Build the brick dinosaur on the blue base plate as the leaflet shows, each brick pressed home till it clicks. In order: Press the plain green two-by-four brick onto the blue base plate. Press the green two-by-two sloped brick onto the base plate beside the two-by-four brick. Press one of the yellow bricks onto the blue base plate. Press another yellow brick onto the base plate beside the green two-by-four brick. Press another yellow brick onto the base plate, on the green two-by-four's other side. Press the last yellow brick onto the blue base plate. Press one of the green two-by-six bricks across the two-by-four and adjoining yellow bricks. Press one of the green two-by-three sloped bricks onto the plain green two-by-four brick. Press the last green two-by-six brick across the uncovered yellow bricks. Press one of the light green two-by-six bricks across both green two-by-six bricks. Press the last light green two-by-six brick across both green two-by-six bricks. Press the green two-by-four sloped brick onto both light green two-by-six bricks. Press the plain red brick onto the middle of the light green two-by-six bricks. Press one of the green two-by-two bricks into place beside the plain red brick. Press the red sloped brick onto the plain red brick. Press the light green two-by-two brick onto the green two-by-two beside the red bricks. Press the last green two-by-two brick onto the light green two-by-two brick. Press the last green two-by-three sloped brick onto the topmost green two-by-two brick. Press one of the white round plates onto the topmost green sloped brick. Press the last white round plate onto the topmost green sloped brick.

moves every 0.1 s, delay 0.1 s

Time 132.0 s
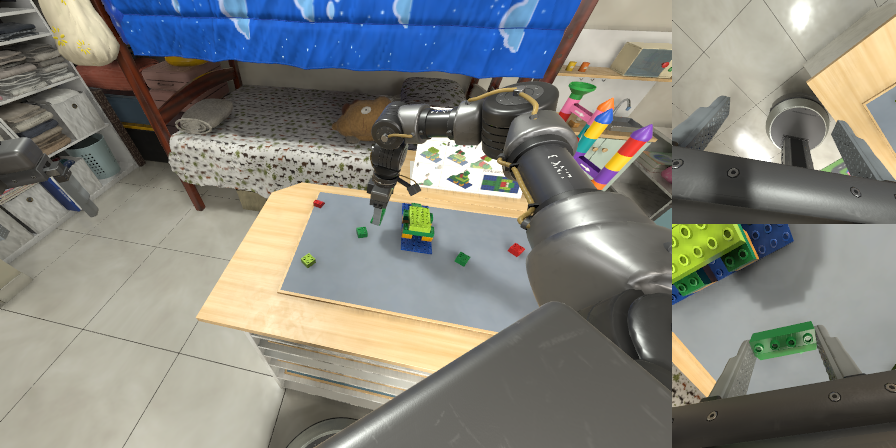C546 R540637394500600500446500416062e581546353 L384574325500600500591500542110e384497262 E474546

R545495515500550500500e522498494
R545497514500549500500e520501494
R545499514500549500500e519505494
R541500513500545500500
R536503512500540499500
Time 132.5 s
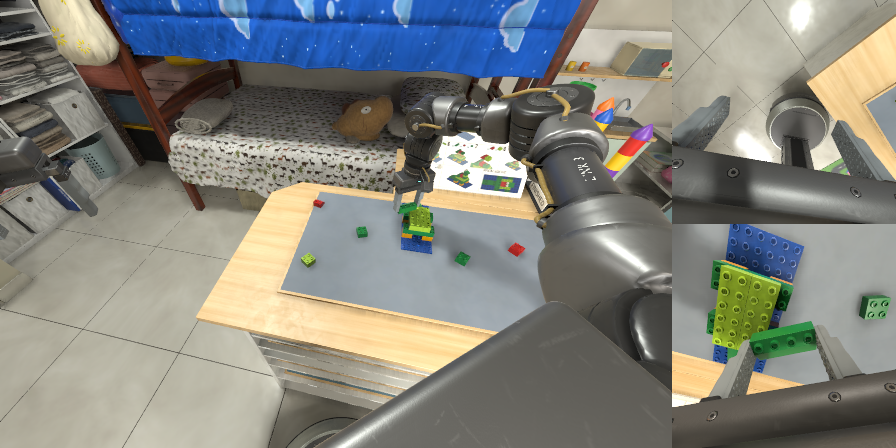C546 R562635401500600500401500483062e590547350 L384574325500600500591500542110e384498262 E474546

R526505509500530499500
R516507506501520499500
R508505502
R503502501500503500500
hold
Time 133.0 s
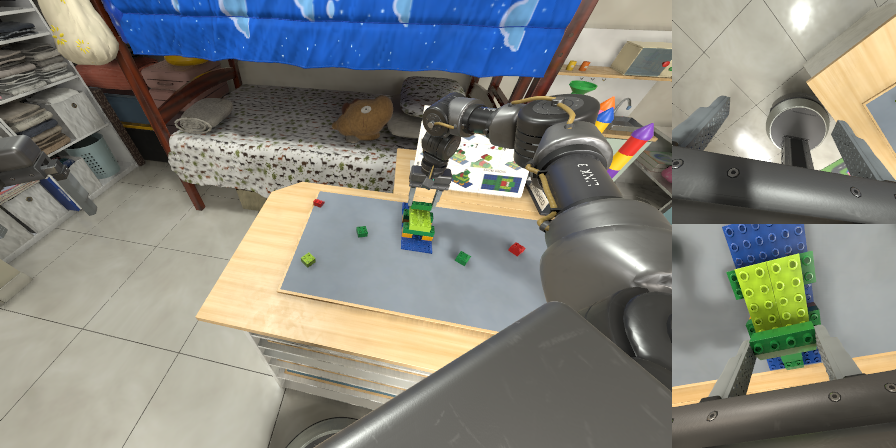C546 R572638404501600500402501521062e592550350 L384574325500600500591500542110e384497262 E474546

R500500500
hold
hold
R500505499
R500509499
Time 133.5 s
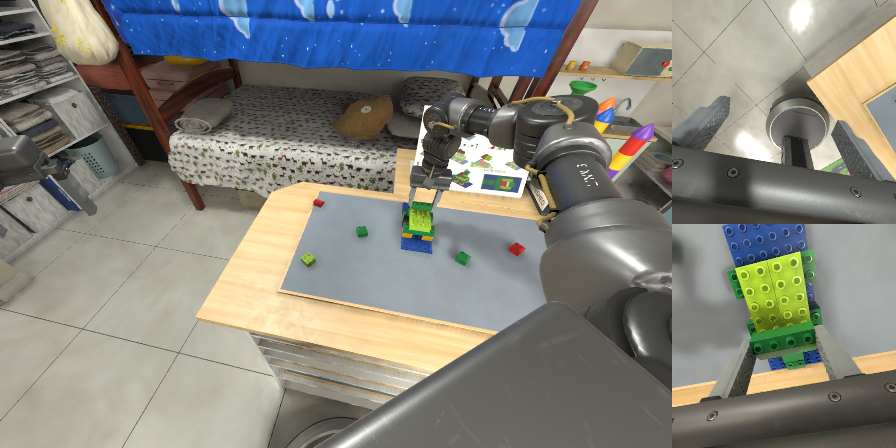C546 R572638404500600500402500521062e591550350 L384574325500600500591500542110e384497262 E474546

R500509500
R499504501
R499502500
hold
R500502499500500500500
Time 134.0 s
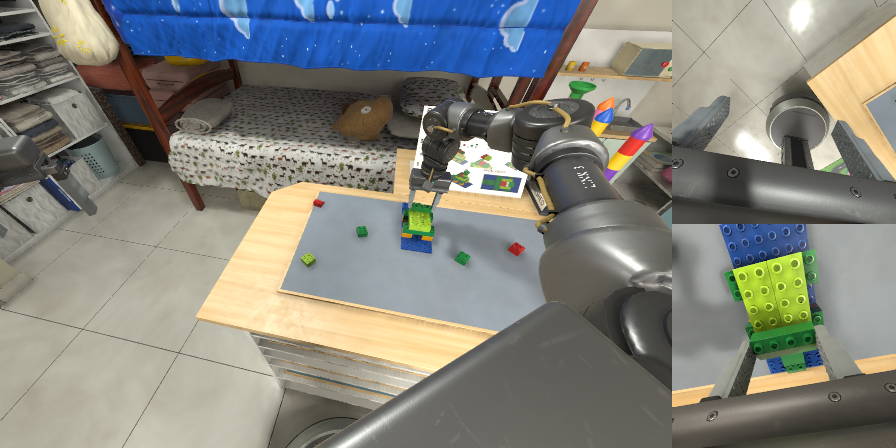C546 R572640404500600500402500521062e591551350 L384574325500600500591500542110e384497263 E474546

R501502499
R501505499
R500509500
R500512500
R500515500
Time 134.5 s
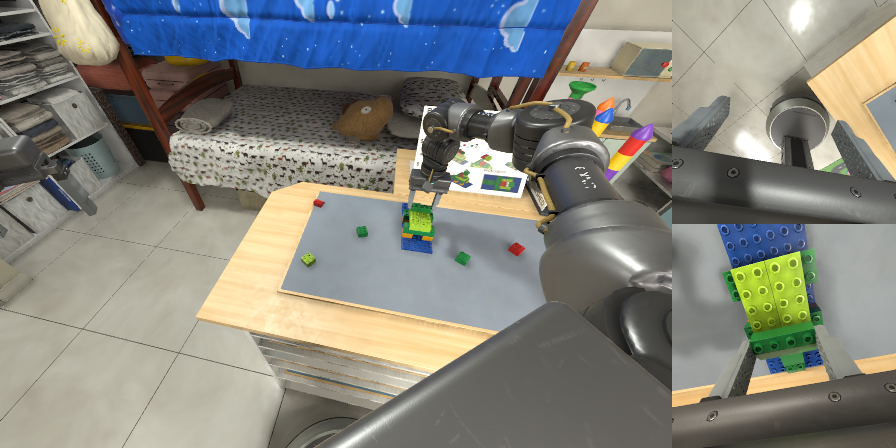C546 R572640405500600501402500521062e591552351 L384574325500600500591500542110e384498263 E474546

hold
hold
hold
R500506500
R500501499499500500511
R500500499
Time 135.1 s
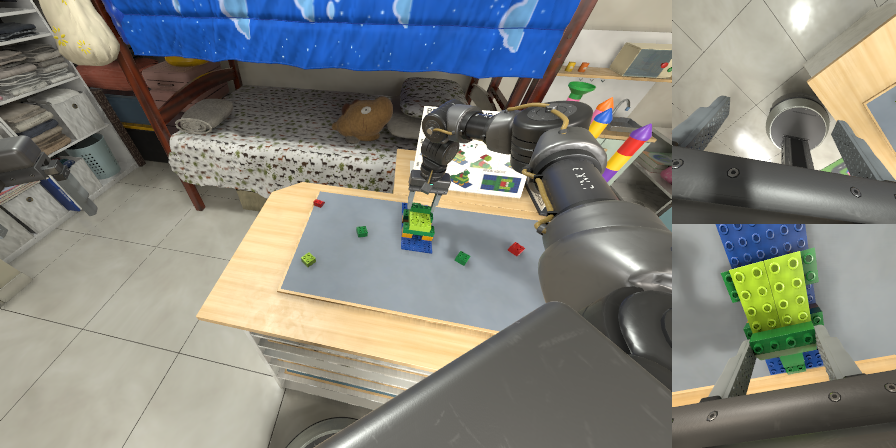C546 R572641404500600501402500521062e591552351 L384574325500600500591500542110e384498263 E474546

hold
hold
hold
R500499500
hold
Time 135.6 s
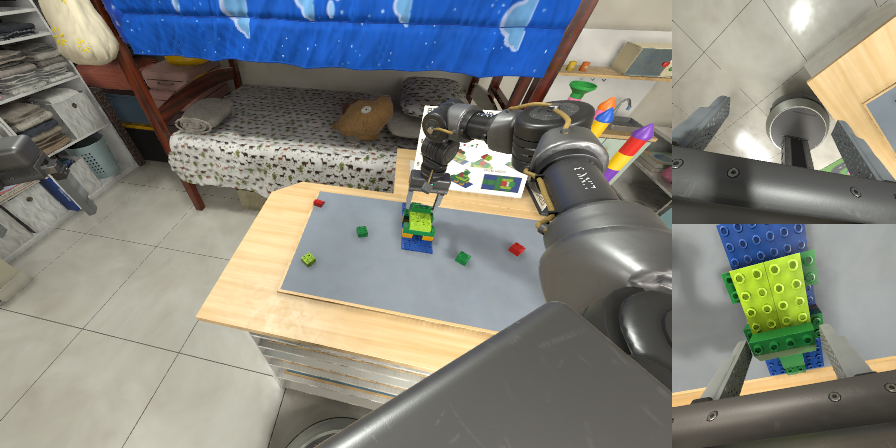C546 R571641404500600500402500521073e591552350 L384574325500600500591500542110e384497262 E474546

hold
hold
hold
R500489499
R503479499500498500500
R516475493500485501500
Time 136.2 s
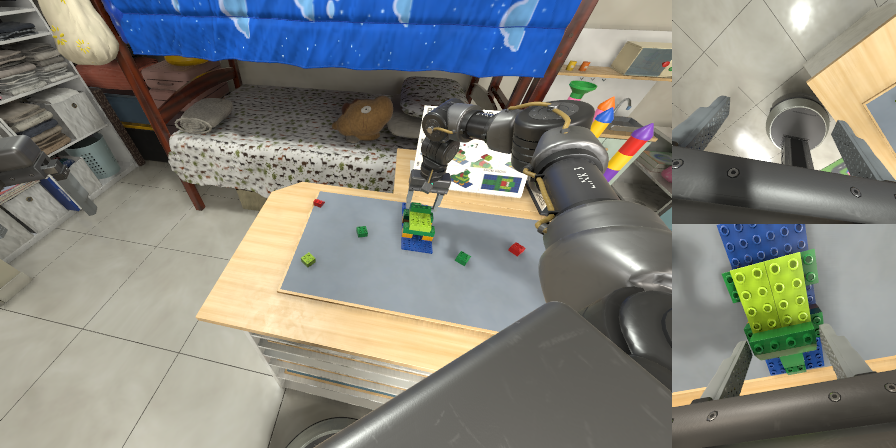C546 R571640404500600500402500521073e591551350 L384574325500600500591500542110e384497262 E474546

R532480485500470500474e532482485
R546489479500457500500e542486479
R552497477500451500500e543492476
R555504475499449500500e542497474
R553506476499448500500e538498474
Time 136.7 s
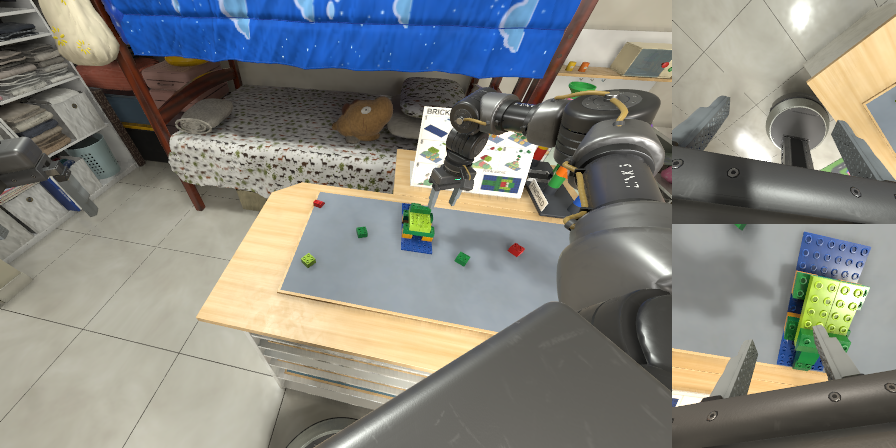C546 R589633396500600500407500463048e610545339 L384575325500600500591500542110e383498262 E474546

R552508476500448500500
R553509476500448500500
R555511475500448500500
R554512476500448500500
R554514476500447500500
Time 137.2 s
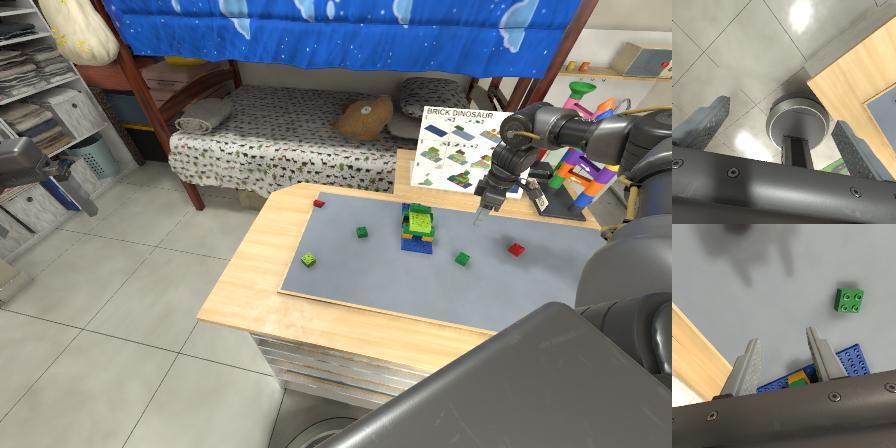C546 R615637383499600500467500406047e626547326 L384575325500600500591500542110e384498262 E474546

R553515476501448499500
R549516478501452499500
R543516481500458499500e513513483
R531516486500469500500
R520514491500480500500
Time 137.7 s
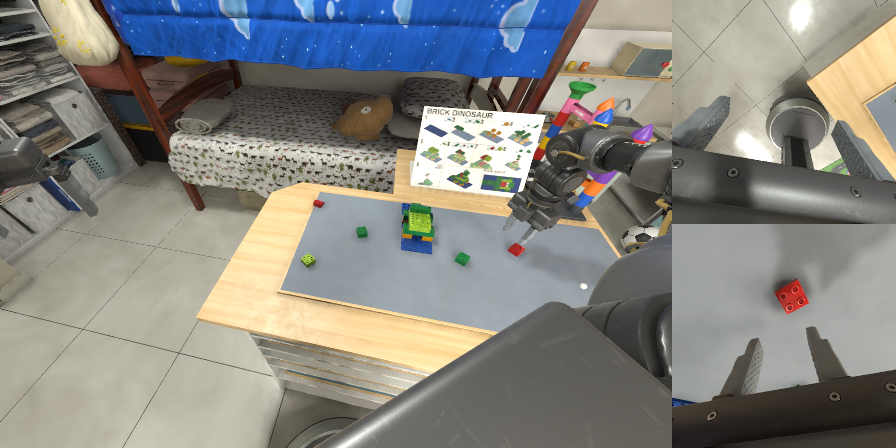C546 R638644373500600500543500410047e634552316 L384574325500600500591500542110e384498262 E474546

R509509496500490500500
hold
R500500500
hold
hold
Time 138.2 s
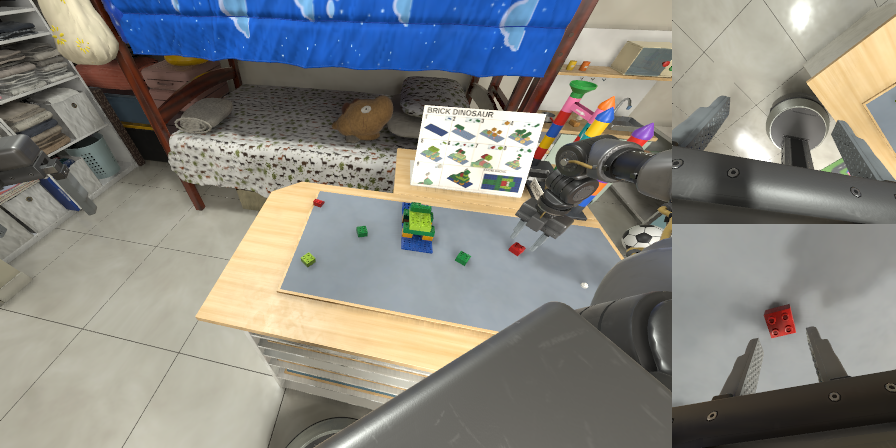C546 R642647371500600500554500416047e634553316 L384574325500600500591500542110e384497262 E474546

R503508503500498500500
R505517506500497500500
R504522505500497500500e492509511 Le499500500
R502521503
R501515500
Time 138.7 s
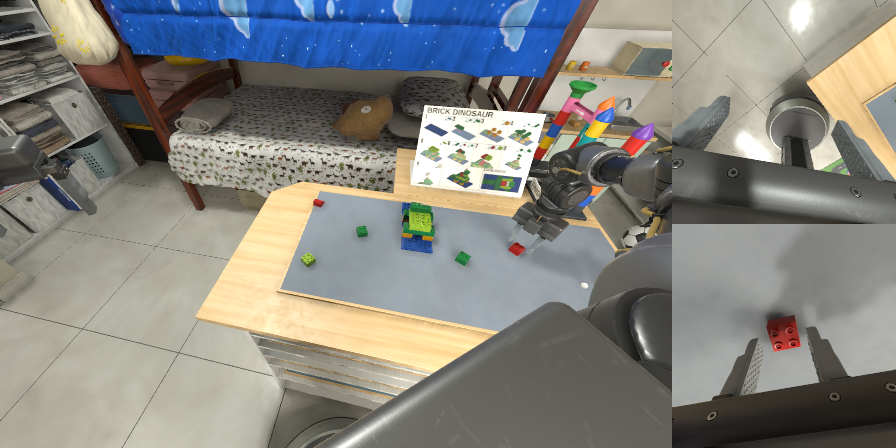C546 R643654372500600499557500418047e631555319 L384574325500600500591500542110e384498262 E474546

R500509500
hold
hold
hold
R500500500500500500471
hold
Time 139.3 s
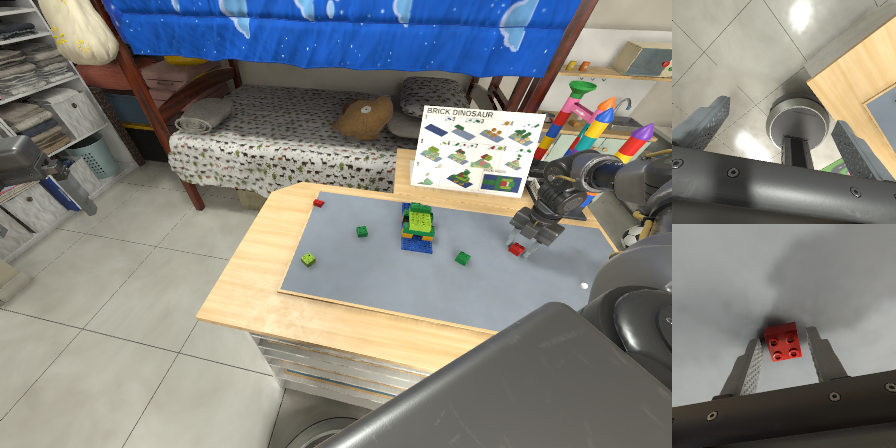C546 R643657373500600500557500418047e631556320 L384574325500600500591500542110e384498262 E474546

hold
hold
hold
hold
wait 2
R500489499
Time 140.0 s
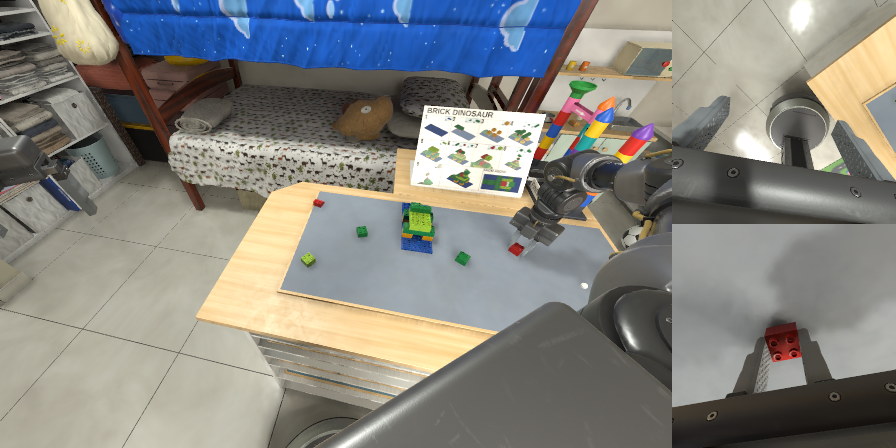C546 R643657373500600500557500418030e631556320 L384574325500600500591500542110e384498262 E474546

R497478500500499499500
R483468505500495500500
R466465510500490500500
R449467516500485500500
R439471519500482500500
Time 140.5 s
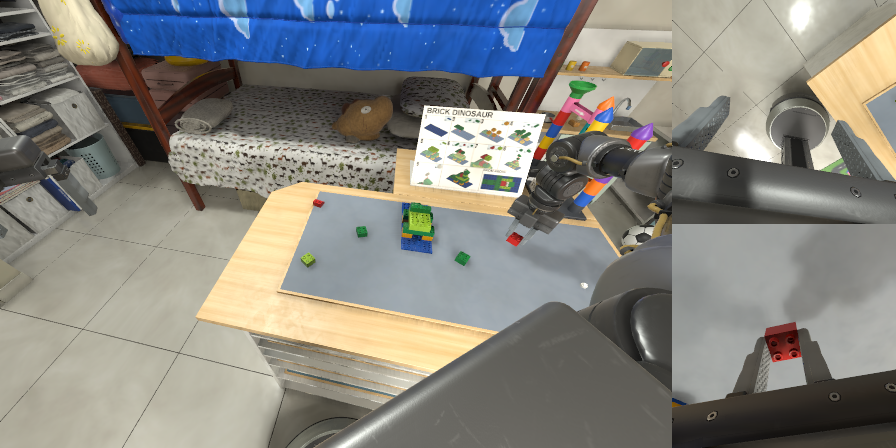C546 R632643376500600501566500425030e631552319 L384574325500600500591500542110e384498262 E474546

R434475520500481500500
R432478520500480500500
R432481521499480500500
R431484521499480500500e464487533
R431487521500480500500e459485533
